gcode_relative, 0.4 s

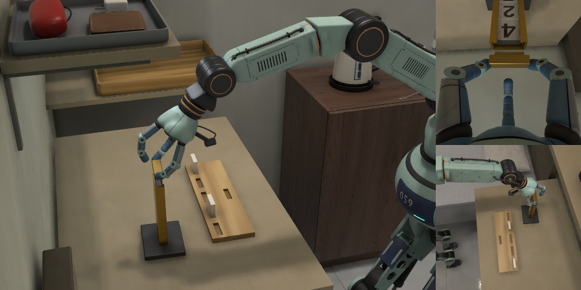R 772 -125 1058, 60 -15 -79, 60 74 31, 49, tips 0 -40 147, 36 23 147, -13 7 140. Camera 1110 960 1729, -37 -79 -49, -90 43 -1

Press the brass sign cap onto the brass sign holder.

G91 G1 X0.2 Y0.1 Z-2.2 A-0.1 B-0.4 C0.0 S31.9
M100 (thumb) -1.0 0.2 0.0
M100 (index) 0.9 -0.9 1.0
M100 (middle) 0.1 0.3 1.0
